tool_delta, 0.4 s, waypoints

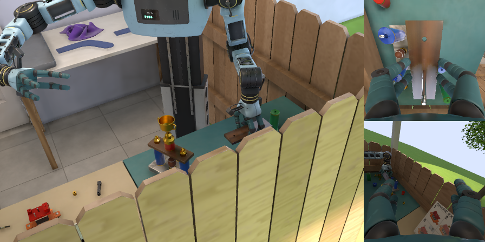R -422 538 875, 93 7 -37, -32 -35 -88, 112, tips 19 -66 131, 19 66 131, -19 66 131, -19 -66 131. L 176 855 1005, 0 100 0, -45 0 89, 50, tips 19 33 130, 19 -34 131, -19 -34 131, -19 33 131. Base. Camera 1035, -5 62 78, 100 8 0

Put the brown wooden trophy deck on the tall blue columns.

R500500500 L502438501500500500485t500487498i500520495m500519496r500482496 B500500500
